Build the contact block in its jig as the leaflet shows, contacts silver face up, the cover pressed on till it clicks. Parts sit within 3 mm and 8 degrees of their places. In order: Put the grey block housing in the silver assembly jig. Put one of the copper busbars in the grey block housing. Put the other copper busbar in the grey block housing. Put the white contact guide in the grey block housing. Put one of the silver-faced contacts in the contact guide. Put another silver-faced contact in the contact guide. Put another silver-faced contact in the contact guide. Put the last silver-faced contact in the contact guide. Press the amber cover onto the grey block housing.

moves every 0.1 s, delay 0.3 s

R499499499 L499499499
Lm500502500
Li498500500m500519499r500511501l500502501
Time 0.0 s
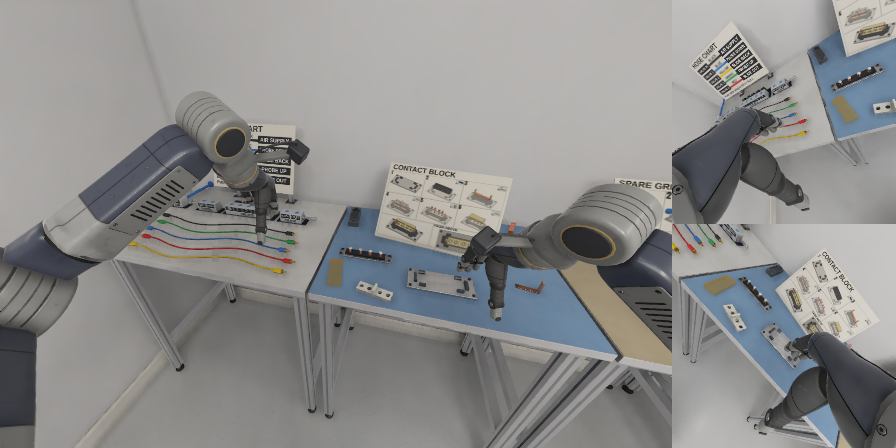C531 R567584332500600500497500600096t515488623i521606624m504606625r487607622l472604602e621575267 L465564359500600500503500400096t515512623i521394624m504394625r487393622l472396602e407551295

Li496500500m500544485r500542494l502524507
Li495500500m501555462r502563467l506554496
L500500498m502541456r503551448l507561468
Li498500500m502517469r502523457l505538455
Lm501504488l501510466
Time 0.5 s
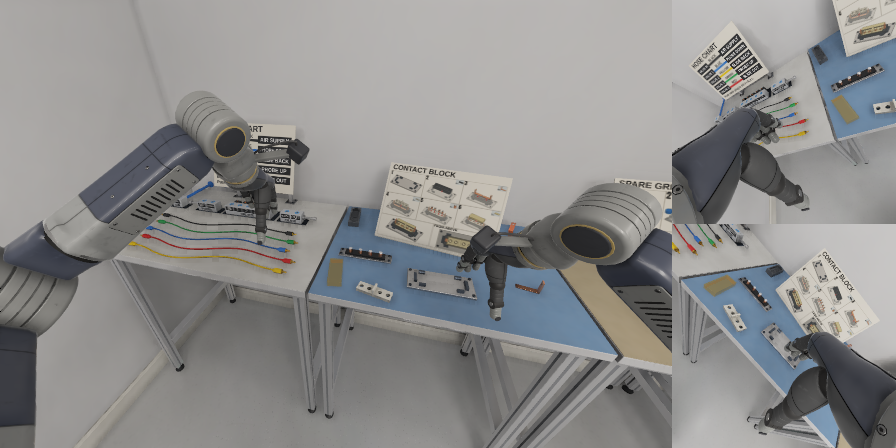C531 R567583332500600500497500600096t515488623i521606624m504606625r487607622l472604602e621575267 L465564359500600500503500400086t515512623i518395624m504428617r487423620l473411608e407551295

Lm500501494l500499484
Lm500500495r500500498
L499499499r500499496l501500496 B502499499
Lm500500499r500500498 B506497498
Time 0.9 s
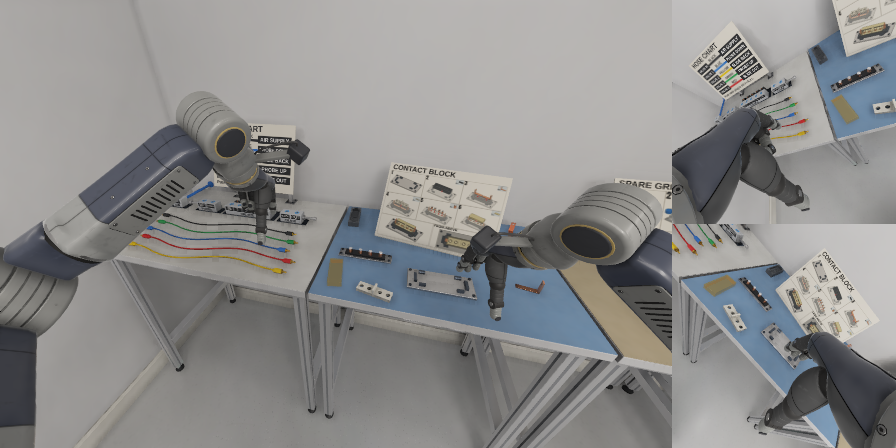C531 R567583332500600500497500600096t515488623i521606624m504606625r487607622l472604602e621575267 L465564359500600500503500400072t515512623i515395624m506456579r490461571l478461564e407551295

Lr500500498 B512495496
R501501501 Lr500500499 B518492494
B524489492
B530486490
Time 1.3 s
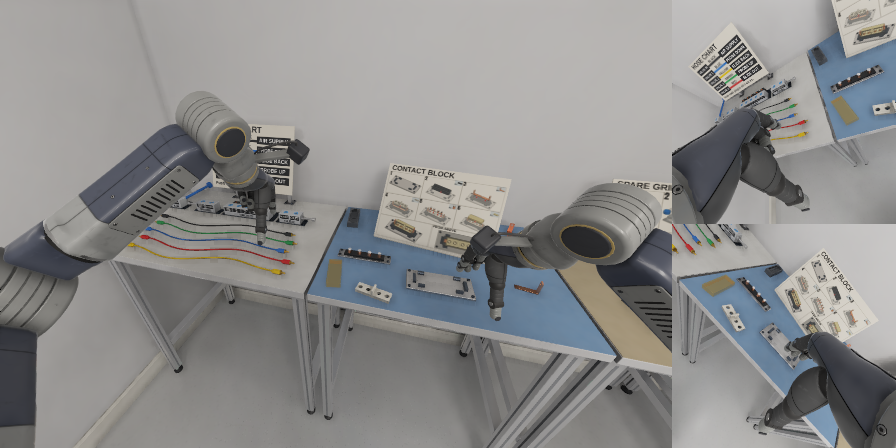C531 R567583332500600500497500600096t515488623i521606624m504606625r487607622l472604602e621575267 L465564359500600500503500400072t515512623i515394624m506456574r490460568l479461559e408551296

B535483488
B539481486
B543480484
B547478483
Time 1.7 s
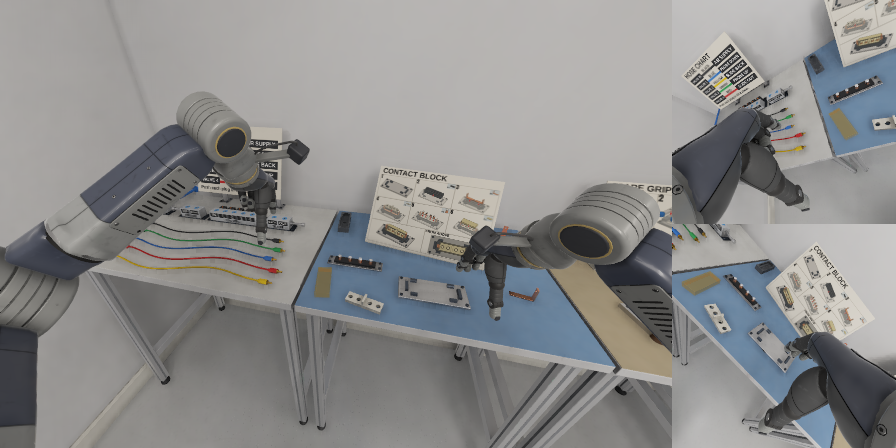C531 R567584333500600500497500600096t515488623i521606624m504606625r487607622l472604602e620575266 L465564359500600500503500400072t515512623i515394624m506457575r490460567l479461559e407551294

B550476483
B553475482
B555474481
B556473480
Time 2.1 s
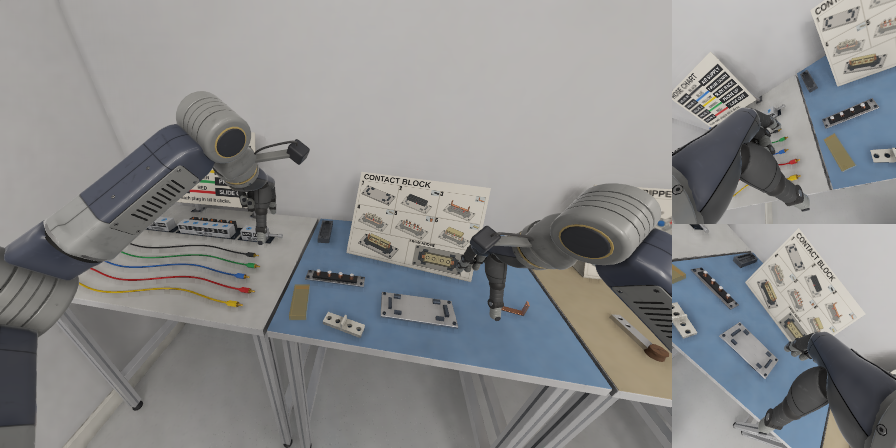C531 R568583332500600500497500600096t515488623i521606624m504606625r487607622l472604602e620575265 L465564359500600500503500400072t515512623i515394624m506457575r490460567l479461559e406551293

B557473480
B557473480
B556473480
B555474481
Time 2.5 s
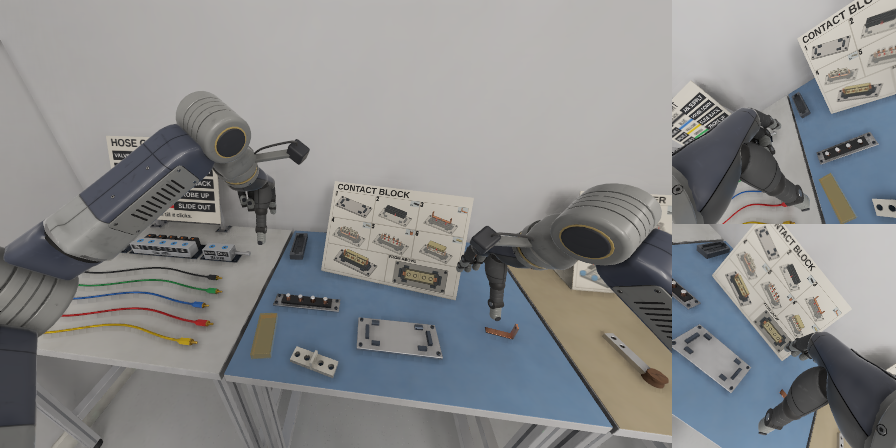C531 R567584332500600500497500600096t515488623i521606624m504606625r487607622l472604602e620575264 L465564359500600500503500400072t515512623i515394624m506457575r490460567l479461559e406551291

B553475482
B550476482
B547478483
B544480485
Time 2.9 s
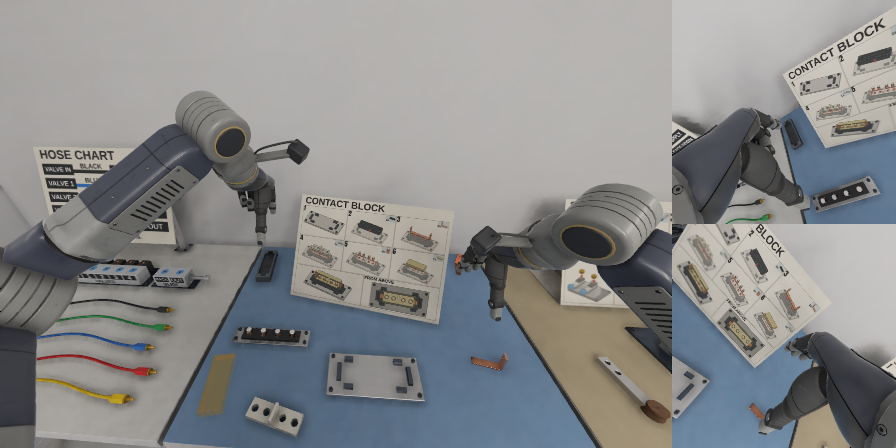C531 R567584332500600500497500600096t515488623i521606624m504606625r487607622l472604602e619575264 L465564359500600500503500400072t515512623i515394624m506457575r490460567l479461559e406551291

B540481486
B535483488
B530486490
B524489492
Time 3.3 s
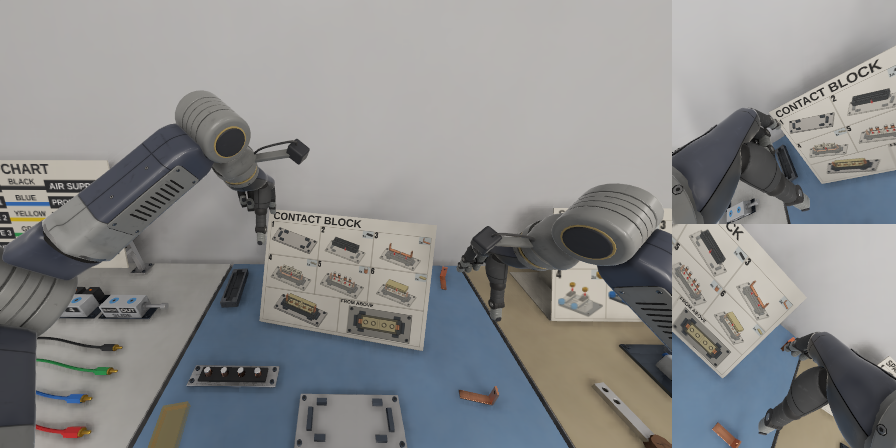C531 R567584332500600500497500600096t515488623i521606624m504606625r487607622l472604602e620575265 L465564358500600500503500400072t515512623i515394624m506457575r490460567l479461559e406551292

B518491493
B513494495
B507497498
hold
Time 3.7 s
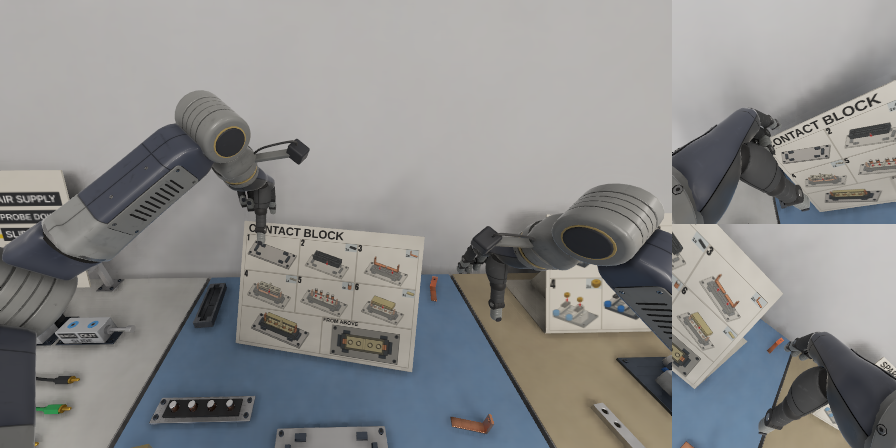C531 R567584332500600500497500600096t515488623i521606624m504606625r487607622l472604602e620575265 L465564358500600500503500400072t515512623i515394624m506457575r490460567l479461559e406551293

hold
hold
hold
hold
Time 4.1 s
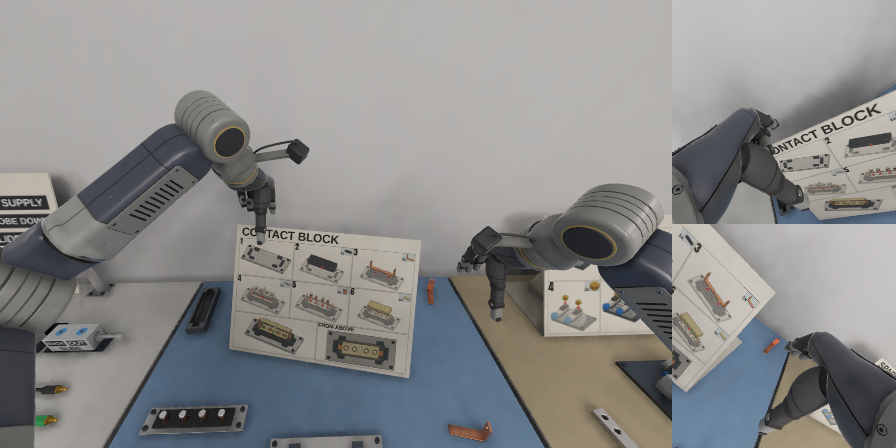C531 R567584332500600500497500600096t515488623i521606624m504606625r487607622l472604602e621575266 L465564358500600500503500400072t515512623i515394624m506457575r490460567l479461559e407551295

hold
Ri499500500m500493500r500499500
Ri497500500m500467494r500480501l501492504
Ri495500500m501445473r501448487l503463506
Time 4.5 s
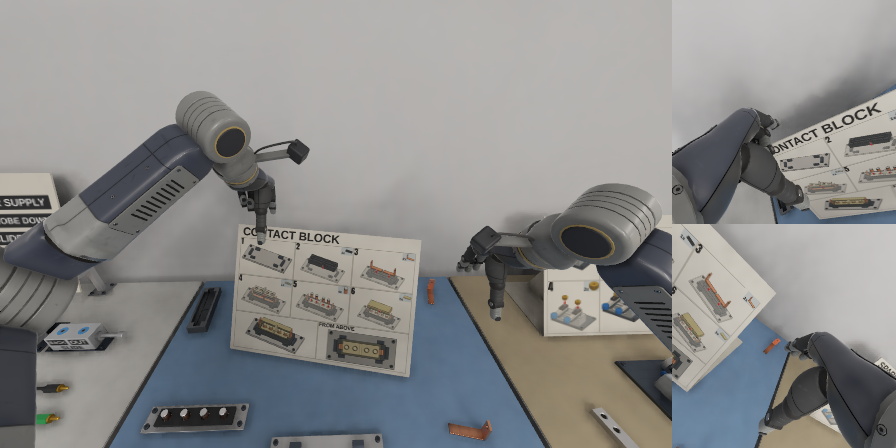C531 R567584332500600500497500600096t515488623i521606624m504606625r487607622l472604602e621575267 L465564359500600500503500400072t515512623i515394624m506457575r490460567l479461559e407551295

Ri495500500m502449457r502438457l507439486
Rm502473461r502459447l506447460
Rm501492478r502486461l505474456
Rm500498492r501499488l501496474
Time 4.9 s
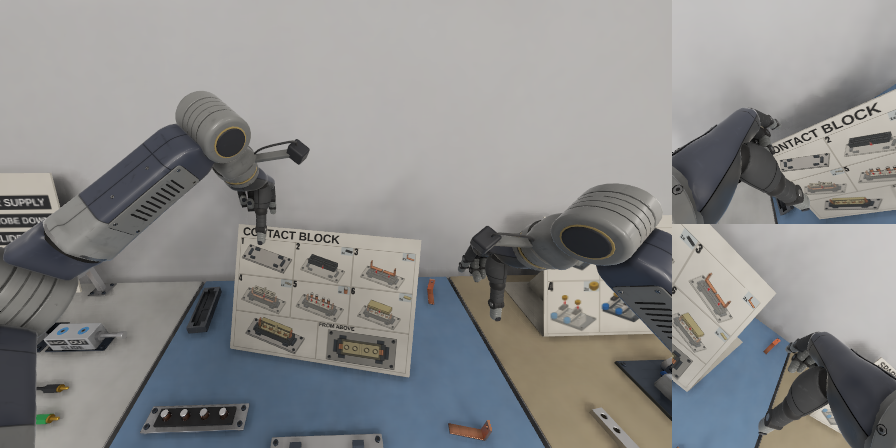C531 R567584332500600500497500600079t515488623i517605624m504560609r488567616l474579609e621575267 L465564359500600500503500400072t515512623i515394624m506457575r490460567l479461559e408551296

Rm500499495r500500498l500500492
Rr500500498l500500498
Rr500500498l500500498
Rr500500498
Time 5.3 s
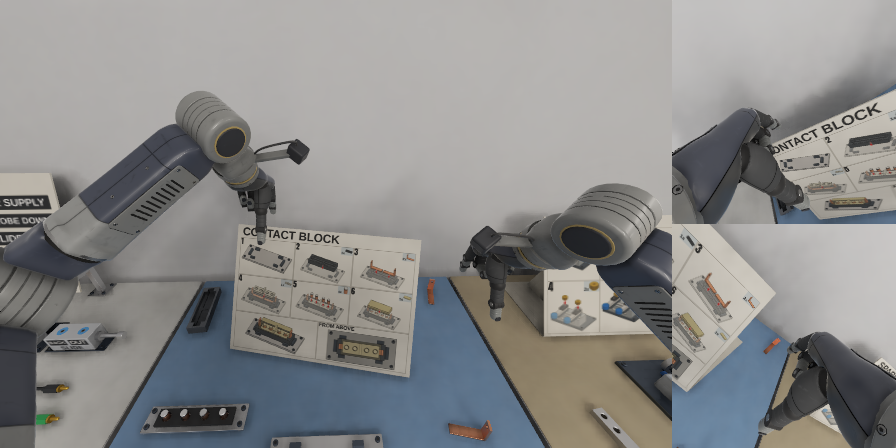C531 R567584332500600500497500600071t515488623i515605624m506543578r490540570l479539564e621575267 L465564359500600500503500400072t515512623i515394624m506457575r490460567l479461559e407551295

Rr500500498l500500498
Rl500500498
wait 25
Rt500505502i500489502 L496496500500502500500t500495501i500505501
Rt500512502i500483502 L490495503500504500500t500488501i500511501
Rt500511501i500484501 L474504509500510500500t500488501i500513501
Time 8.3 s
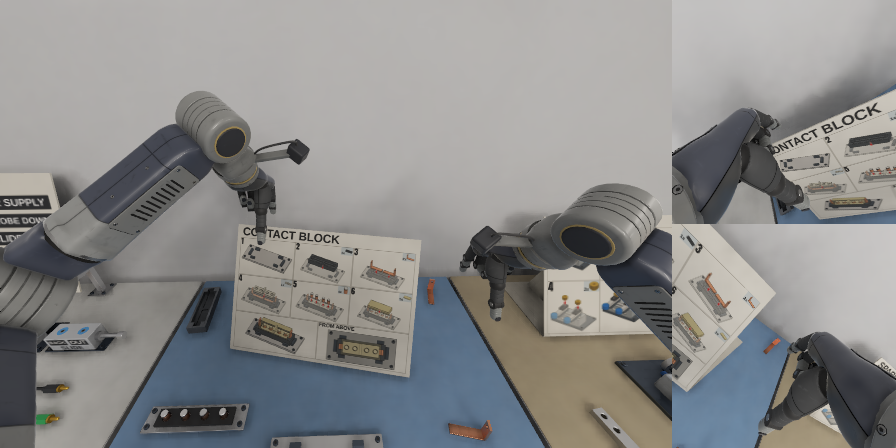C531 R567584332500600500497500600071t515488623i515605624m506543575r490540566l479539560e621575267 L465564359500600500503500400072t515512623i515394624m506457575r490460567l479461559e407551295

Rt500512500i500489500 L459517516500517500500t500487500i500512500
Rt500509500i500489500 L450527520500523499500t500493501i500508501m500500499r500499499
Rt500511500i500489500 L449533520500527499500t501475499i501525499m500500497r500500497l500500498e480531485
Rt500511500i500489500 L451535518501529500500t500494500i500506500m500500499r500500499l500500501
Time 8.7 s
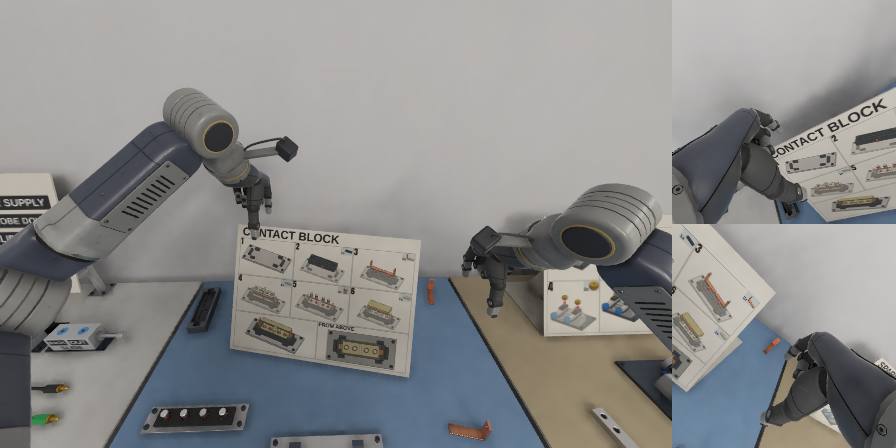C531 R567584332500600500497500600053t515498625i515590626m506543575r490540566l479539560e621575267 L460564361499600500495499400056t515502624i515405625m506457575r490460567l479461559e404553294

Rt500510500i500488500 L452534516501530500500t501480497i501518497m500500498r500500498l500500499
Rt500509500i500488500 L453534512501531500500t499511500i499487500m500500502r500500501l500500501
Rt500509500i500494500 L453535507501532500500
Rt500510500i500496500 L456536495501532501500
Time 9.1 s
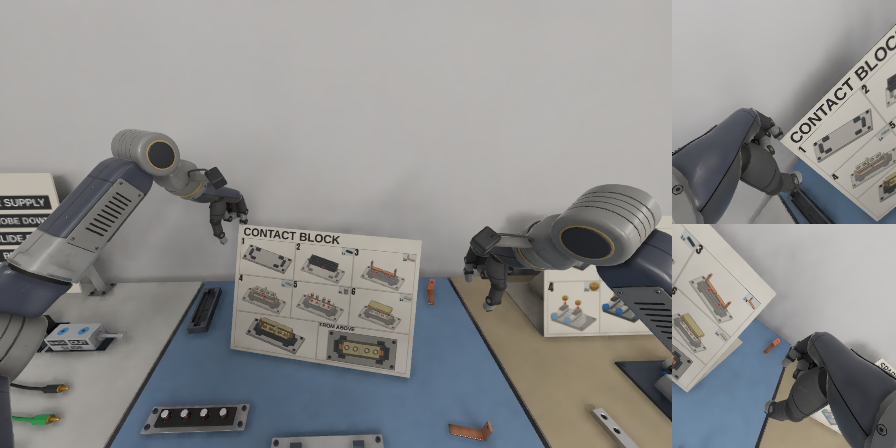C531 R567584332500600500497500600034t515511625i515576626m506543575r490540566l479539560e622575267 L439578370500600499458499409027t516483625i516426625m506457573r490460565l479461558e397566288

Rt500504500i500497500 L462539483501532501500i500496500
Rt501511497i502485496m500501498r500500499l500501498 L473548482501530500500
Rt500504500i500499500m500501500r500501500l500500499 L486555487501528500500
Rt500510498i501492498m500500499 L495556492500524501500
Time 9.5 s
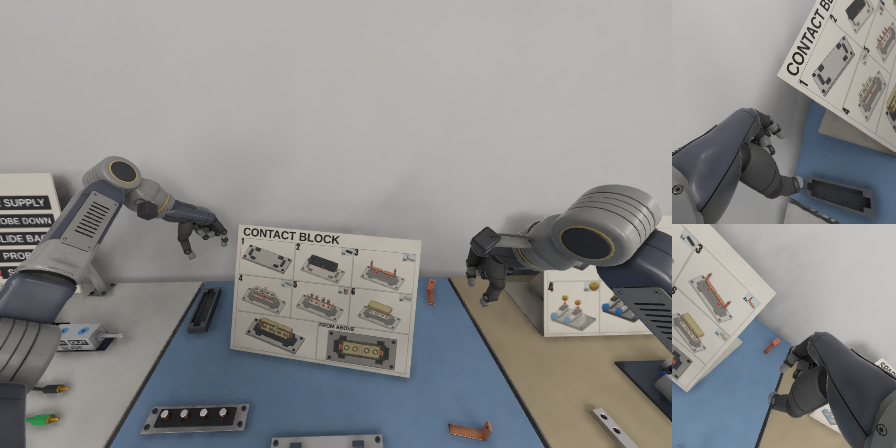C531 R567584332500600500497500600018t515522625i515567626m506543575r490540566l479539560e621575266 L418594373500600499421500438042t515492625i515414625m506457574r490460566l479461559e398571289

Rt499500501i498507501m500500501r500500501 L498552496500520501500
Ri499505501 L500537497500513501500
L500520497500506501500
L500508498
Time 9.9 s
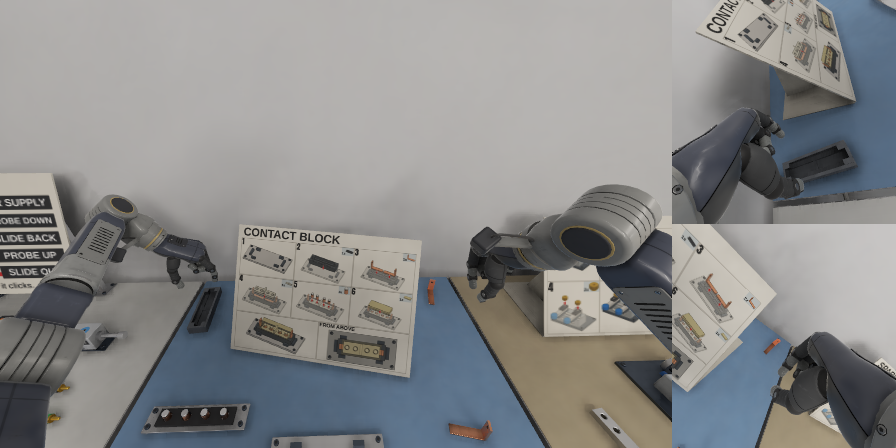C531 R568584332500600500497500600007t516530624i516560625m506544574r490540566l478539559e622575267 L410617367501600500403501476044t515494625i515413625m506457574r490460566l479461559e403576292

L500502498501501500500
hold
hold
hold
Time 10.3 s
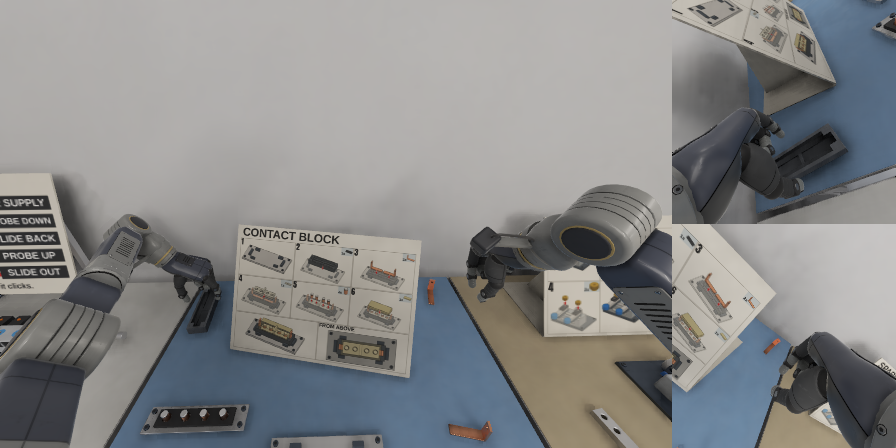C531 R567584332500600500497500600009t515530624i515564626m506544574r490540566l478539559e621575266 L410628367500600499401500488044t515494625i515413625m506457574r490460566l479461559e410574297

hold
R500499498
R500499497
hold
hold
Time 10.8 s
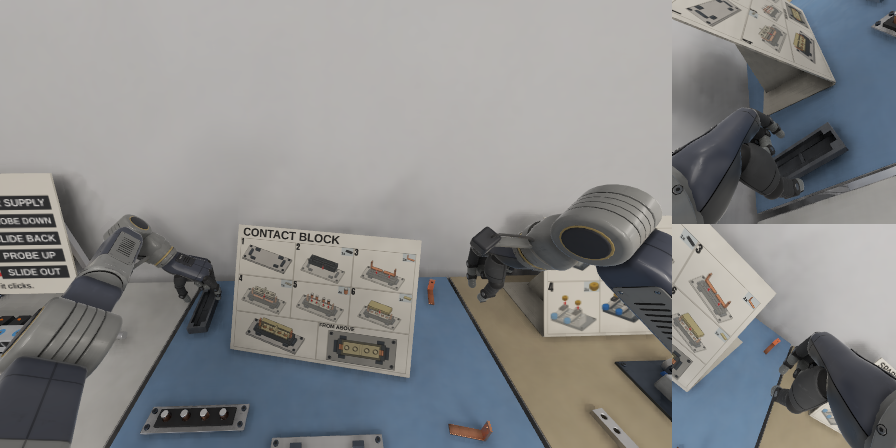C531 R567584332500600500497500600009t515529624i515564626m506544574r490540566l478539559e621575267 L410628367500600500401500489044t515494625i515413625m506457574r490460566l479461559e410574297

R500499499 L501500497
L501507496t500495500i500505500
L501514495
L501515495500499500500
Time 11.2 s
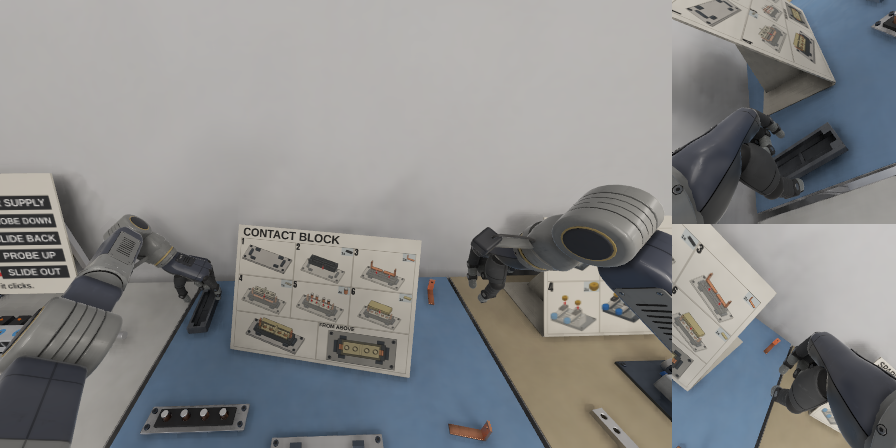C531 R567584332500600500497500600009t515529624i515564626m506544574r490540566l478539559e621575266 L410628367500600500401500488044t515494625i515413625m506457574r490460566l479461559e410574297

L501513496t500497500i500505500
L501509497t500497500i500505500
L501506498t500497500i500505500
Lt501497500i500505500
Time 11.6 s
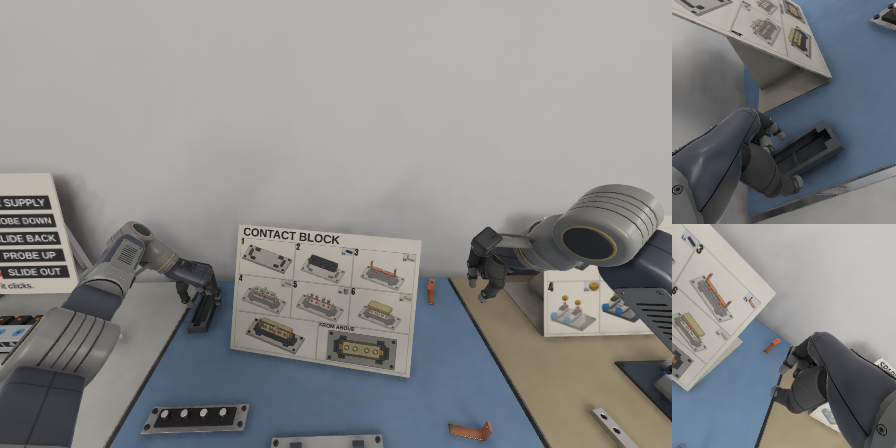C531 R567584332500600500497500600009t515529624i515564626m506544574r490540566l478539559e621575266 L410633366500600500401500488038t515490625i515418625m506457574r490460566l479461559e409578296

Lt501496500i500505500
Lt500496500i500505500
Lt500496500i500505500
Lt500495499i500506499
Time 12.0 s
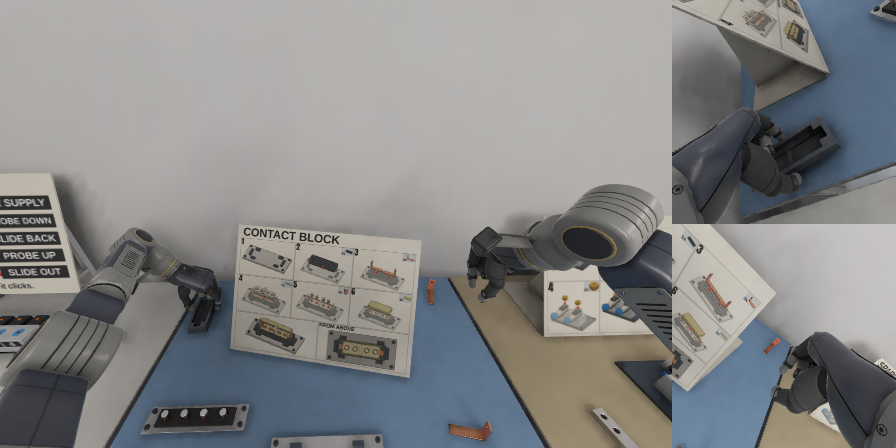C531 R567584332500600500497500600009t515529624i515564626m506544574r490540566l478539559e621575266 L410637366500600500401500488032t515486625i515424626m506457574r490460566l479461559e410579296

Lt501484497i502516496m500500497r500499498l500500498
L500496498t502474494i503526492r500500497l501500497
L500491497t502471493i503527491m500500497r500500497
L501481493t502470492i503528491m500500497r500500497l501499497
L501471488m500500497r500500497e478504485
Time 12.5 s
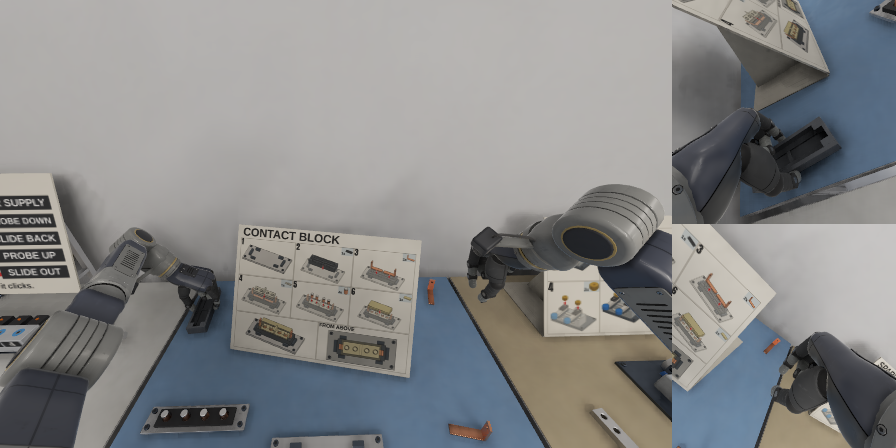C531 R567584332500600500497500600009t515529624i515564626m506544574r490540566l478539559e621575266 L410636366500600500401500488027t515483624i515428625m506457573r490460565l478461558e410579296

L501458482i505528491m500500497r500500497l500500498e474499481
L501450477m500500497r500500497l500500498e476497481
L501448474e479494484
L502451475m500500497r500499497l500499498e484492487
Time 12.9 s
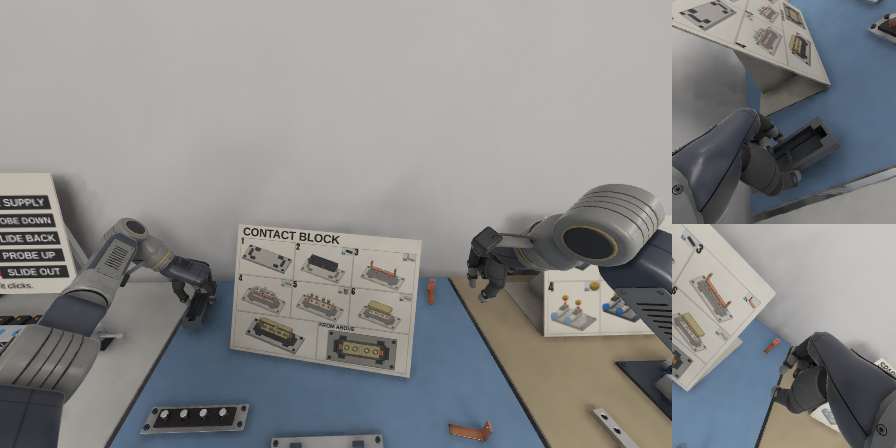C531 R567583332500600500497500600009t515529624i515564626m506544574r490540566l478539559e621575266 L410627363500600500401500488026t515483624i514428625m506456569r490460561l479460555e404580291

L501465481e490493491
L501481487m500500497l500499498
L501493493
Lm500499498r500499499l500499499
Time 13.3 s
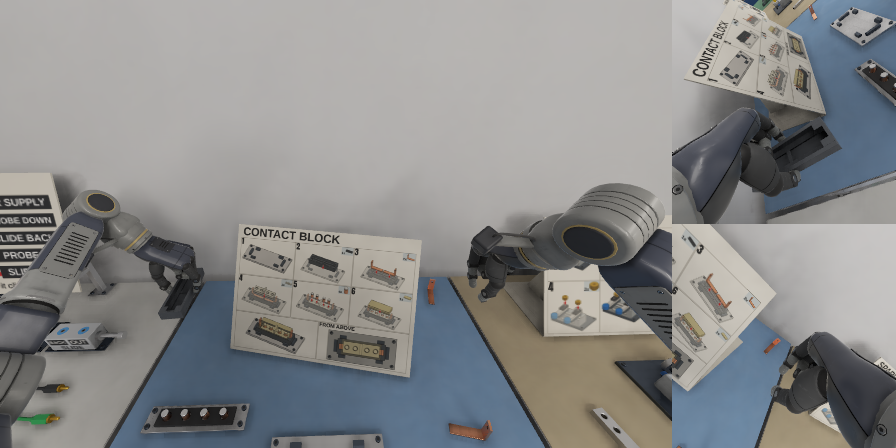C531 R568583332500600500497500600009t515529624i515564626m506544574r490540566l478539559e621575267 L411605353500600500401500488025t515482624i516428625m506456565r490459558l478460552e394579283

hold
hold
Lm500499500r499498499
hold
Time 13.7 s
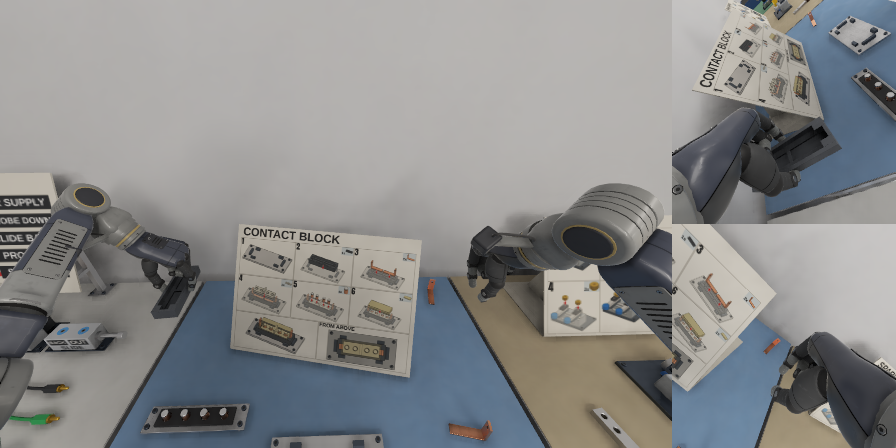C531 R567583332500600500497500600009t515529624i515564626m506544574r490540566l478539559e621575267 L411603351500600500401500487026t515482624i516428625m506456563r490459556l478458551e392578281

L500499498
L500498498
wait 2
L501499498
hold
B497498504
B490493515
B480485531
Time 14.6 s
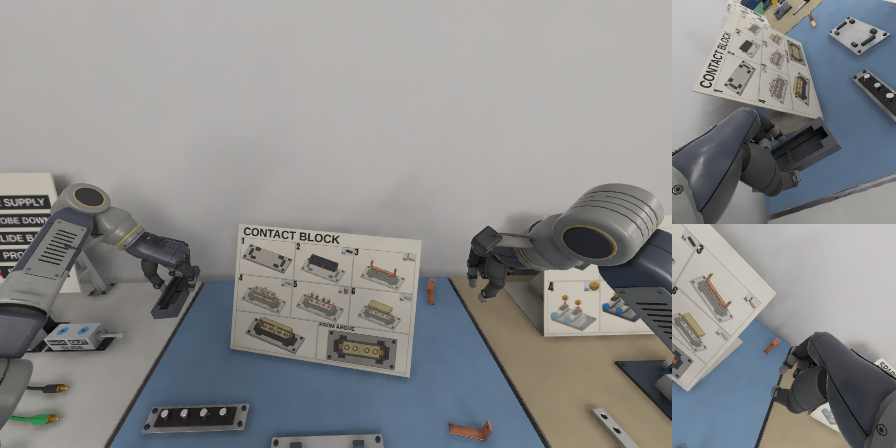C531 R567583332500600500497500600009t515529624i515564626m506544574r490540566l478539559e621575267 L411602350500600500401500488026t515482624i516428625m506455563r490457556l478458551e392578281

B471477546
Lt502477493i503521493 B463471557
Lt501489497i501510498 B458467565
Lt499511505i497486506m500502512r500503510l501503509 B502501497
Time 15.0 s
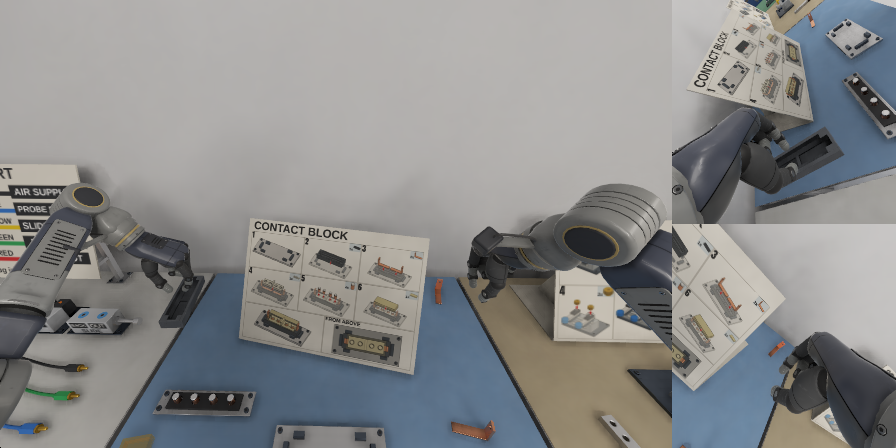C531 R568583331500600499497501600009t515529624i515564626m506544574r490540566l478539559e622575264 L411603350501600499401500488000t516463620i518448620m506455563r490457556l478458551e393578282

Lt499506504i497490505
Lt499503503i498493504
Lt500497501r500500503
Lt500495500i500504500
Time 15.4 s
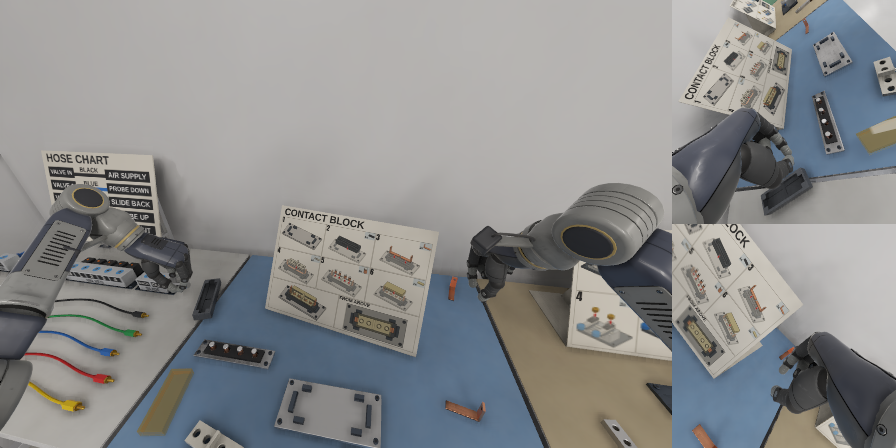C530 R566583334498600502497498600009t515529624i515564626m506544574r490540566l478539559e616576276 L408598353499600503401499487000t516464622i517445623m506457569r490459561l479460555e387580285

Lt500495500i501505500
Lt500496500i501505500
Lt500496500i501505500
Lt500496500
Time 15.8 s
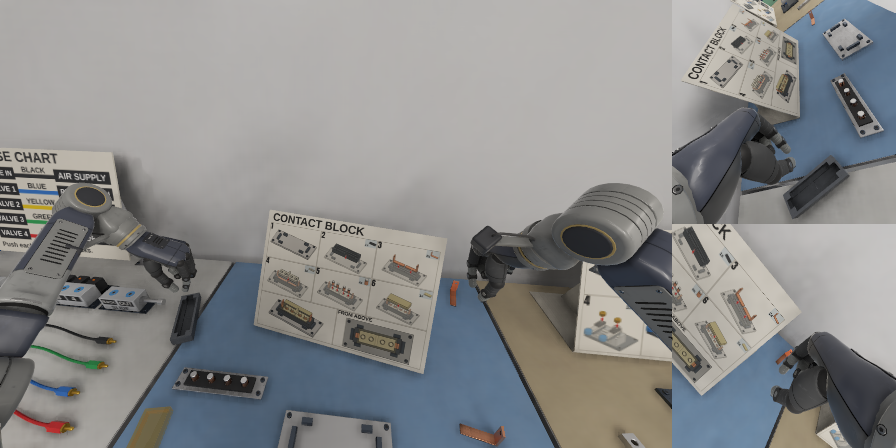C532 R568584331501600498497502600009t515529624i515564626m506544574r490540566l478539559e625575261 L412605349501600498401501488000t515464624i516442626m506457574r490460566l479461560e396578275

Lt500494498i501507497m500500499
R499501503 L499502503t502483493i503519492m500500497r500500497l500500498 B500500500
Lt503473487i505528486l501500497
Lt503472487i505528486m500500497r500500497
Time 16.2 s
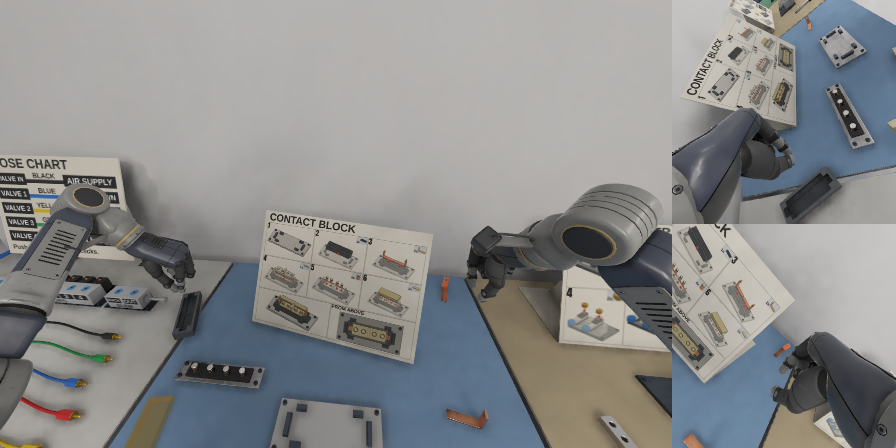C531 R567583332500600500497500600009t515529624i515564626m506544574r490540566l478539559e622575267 L411602351500600500401500487000t515459625i517447626m506457574r490460566l479461560e392578282

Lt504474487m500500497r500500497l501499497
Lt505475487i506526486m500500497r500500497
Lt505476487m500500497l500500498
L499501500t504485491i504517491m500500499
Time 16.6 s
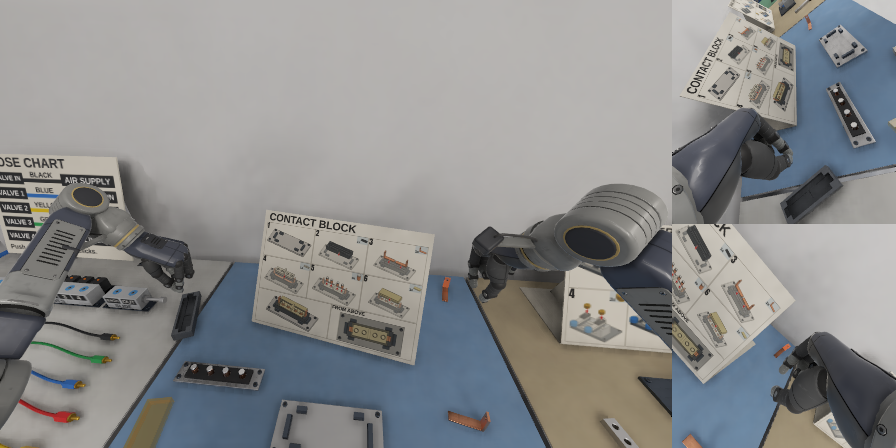C531 R568583332500600500497500600009t515529624i515564626m506544574r490540566l478539559e621575267 L411602350500600500401500488000t513457624i517450625m506457571r490460563l479461557e391578281

L499501499t502509499i501490501m500500503r500500502l500500502
L499502499501499500500t502533501i499465502m500500506r500500504l500500503
L499503501t501538501i499459502r500500504l500500503
L498505502501499500500r500499503
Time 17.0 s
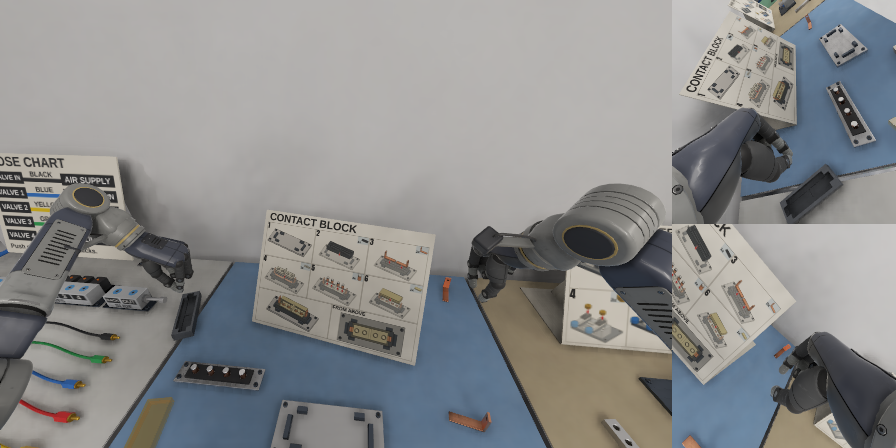C531 R568583332500600500497500600009t515529624i515564626m506544574r490540566l478539559e622575266 L410603350500600500401500488000t513459622i517450625m506457568r490460560l479461555e392578280

L497506502501499501500t500512500i500489499r500500502l500500502
L495510503502498501500i500499499
L493514505503497501500t500499500
L492516506503496501500i499501499
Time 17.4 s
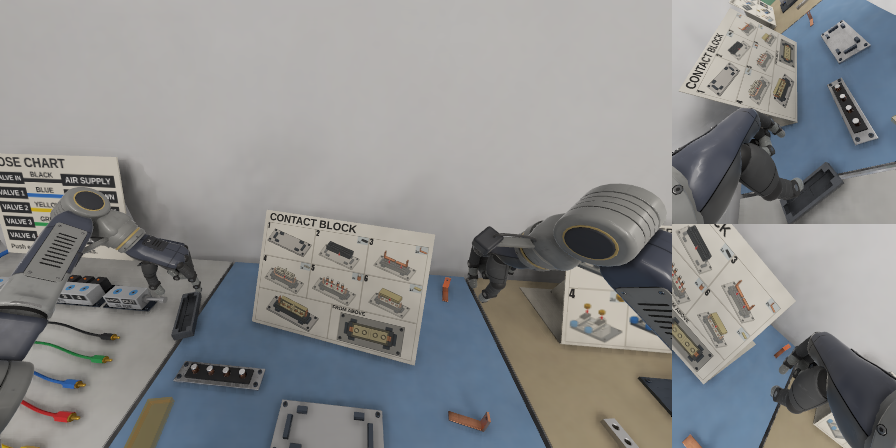C531 R568583332500600500497500600009t515529624i515564626m506544574r490540566l478539559e622575266 L410605352500600501401500486047t514495624i516410627m506457574r490460565l478461558e392579281

L492516507503496501500t500499500
L493516507504496501500
L493517507504496501500t500499500i500501500
L493517506504496501500
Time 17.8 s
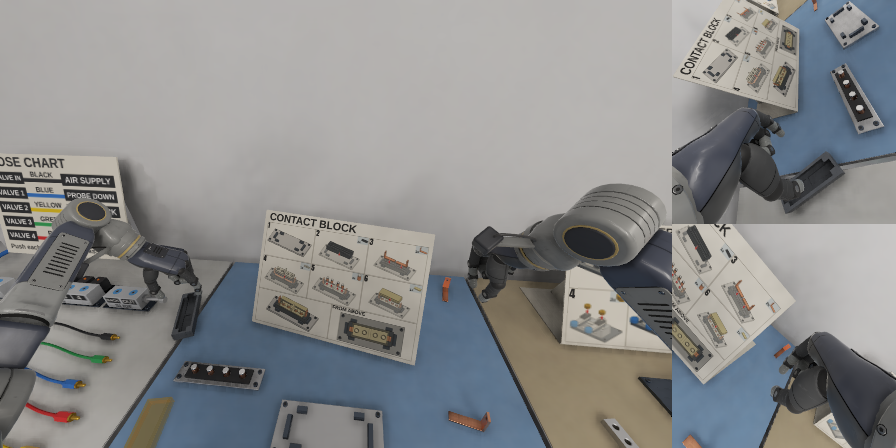C531 R568583332500600500497500600009t515529624i515564626m506544574r490540566l478539559e622575266 L406611354499600505402499481046t515495624i515411626m506457574r490460566l478461559e392582280

L493517506504497501500
L493517506504497502500i500501500
L493517506504496502500t500500501
L495514504503497501500
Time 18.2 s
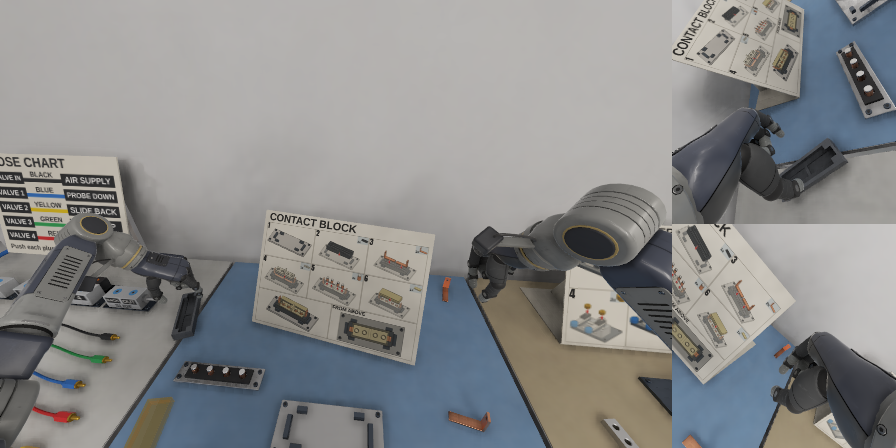C531 R568583332500600500497500600009t515529624i515564626m506544574r490540566l478539559e622575266 L403619358497599510403499476045t515494624i515412626m506457574r490460566l478461559e392586278

L497510502503498501500
L499506501e499501498
L499504500
L499503500
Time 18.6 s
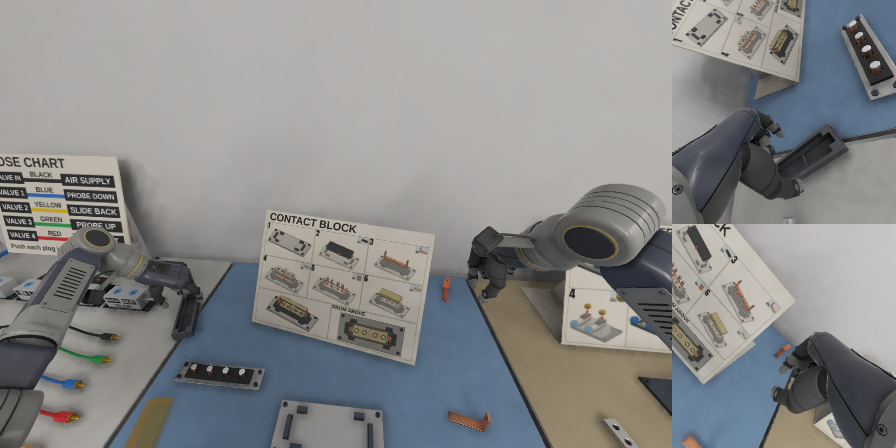C531 R568583332500600500497500600009t515529624i515564626m506544574r490540566l478539559e622575266 L400626361494599515404499471045t515494625i515413626m506457574r490460566l478461559e393589277

L500504500501499500500
L500503500
hold
hold
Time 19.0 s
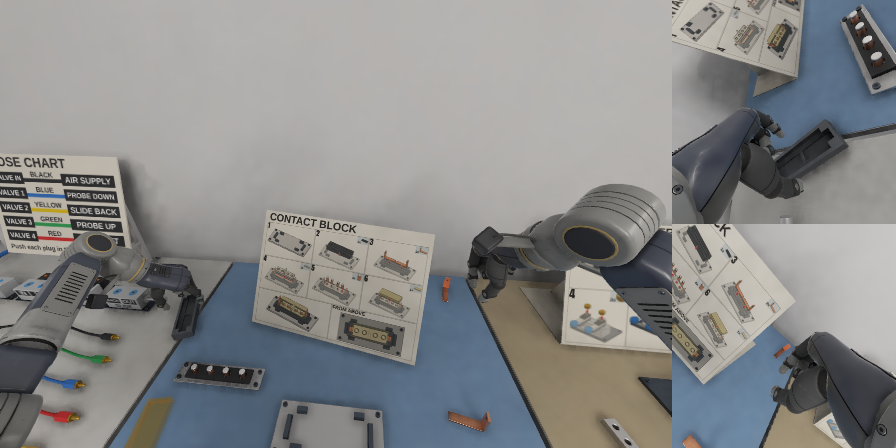C531 R568583332500600500497500600009t515529624i515564626m506544574r490540566l478539559e622575266 L400628362494599516404499471045t515494625i515413626m506457574r490460566l478461559e393590276

L501504498t501501500i500501500
L502510497t501498500i500504500
L501512497i500504500
L501510497t500497500i500504500
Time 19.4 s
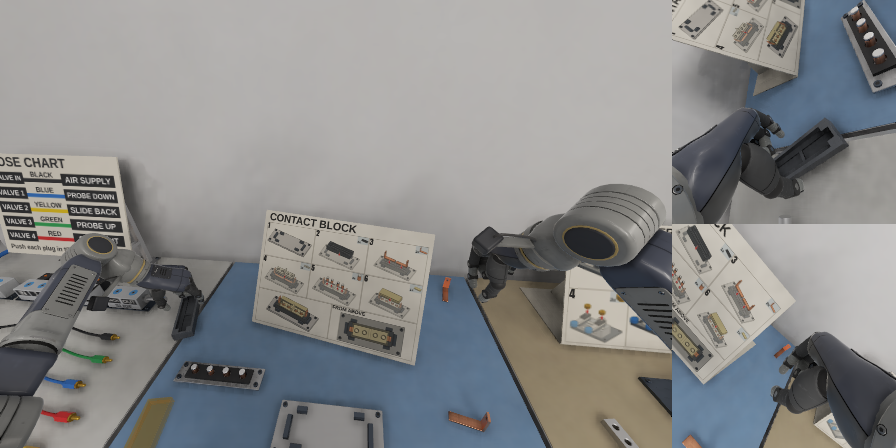C531 R568583332500600500497500600009t515529624i515564626m506544574r490540566l478539559e622575266 L400629362494598517405499470045t515494625i515413626m506457574r490460566l478461559e393591276

L501508498t500497500i500504500
L500507499i500505500
L500505499t500497500i500505500
Li500505500
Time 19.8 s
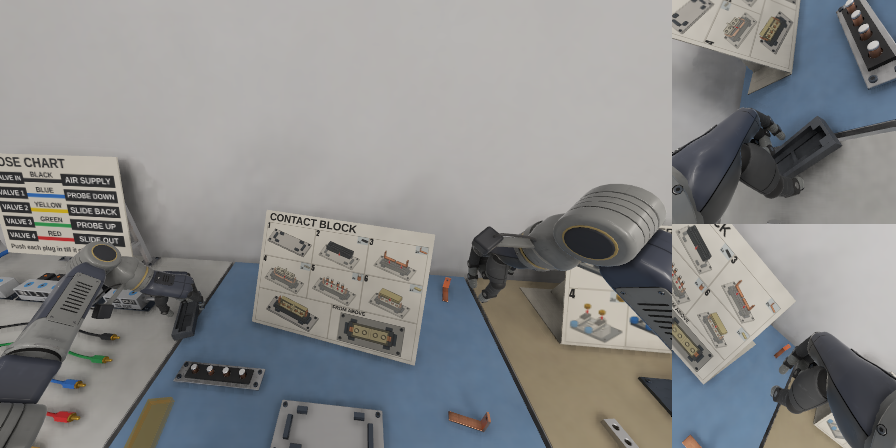C531 R568583332500600500497500600009t515529624i515564626m506544574r490540566l478539559e622575266 L400634361494598517405499470040t515492625i515417626m506457574r490460566l478461559e393593275

L501500499t500497500i500505500
Lt500497500i500505500
Lt500496500i500506500
Lt500496500i500500499
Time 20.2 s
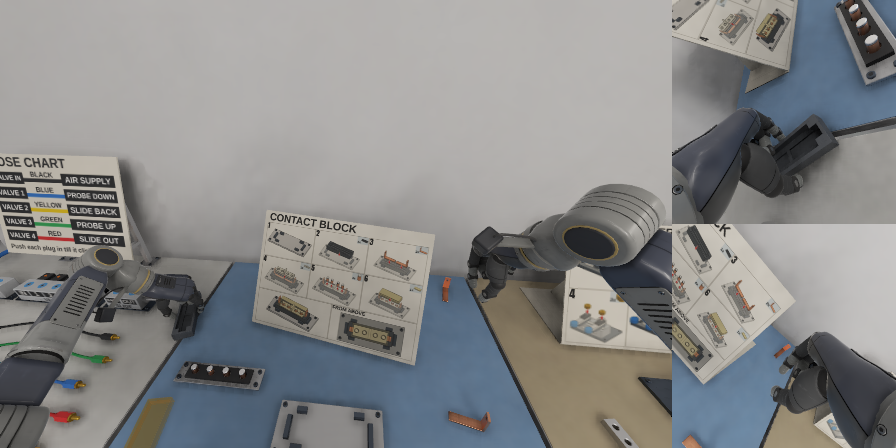C531 R568583332500600500497500600009t515529624i515564626m506544574r490540566l478539559e622575266 L400636361494598517405499470034t515489625i515423626m506457574r490460566l478461559e394595275

Lt500495500i500499500
Lt500494499i500508499
L500495499t501485497i502520496m500500498r500499498l501500498
L502490498500499500500t502475494i504530491m500500497r500500497
L510480493500496500500t502471493i504529490m500500497r500500497l501499497
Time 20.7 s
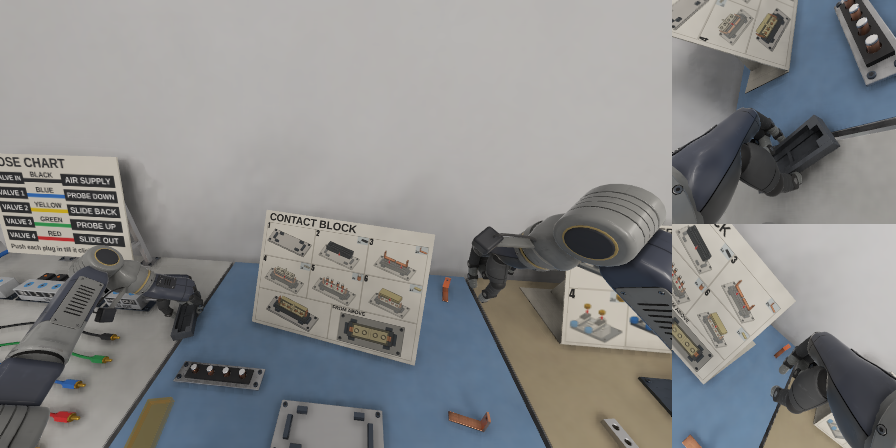C531 R568583332500600500497500600009t515529624i515564626m506544574r490540566l478539559e622575266 L400636361493598517405499470029t515485625i515426625m506457574r490460566l478461559e394595275

L519473485500493500500t502470493i504529490m500500497r500500497
L532475477500490500500m500500497r500500497l500500498e492513476
L542481471500488500500m500500497r500500497l500500498e495518473
L549488467500485500500m500500497r500500497l500500498e501523474
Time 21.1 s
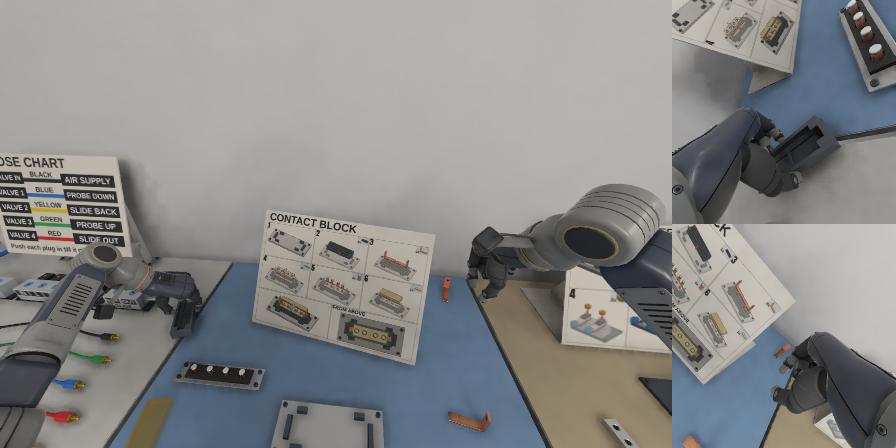C531 R568583332500600500497500600009t515529624i515564626m506544574r490540566l478539559e622575266 L402632360493598516406499467026t515484624i515429625m506457571r490460563l479460557e393595273

L554492464499483500500e505524476
L556495463499481500500m500500497r500499497l500499498e508522481
L556496463500480500500e510520488
L556497463499479500500
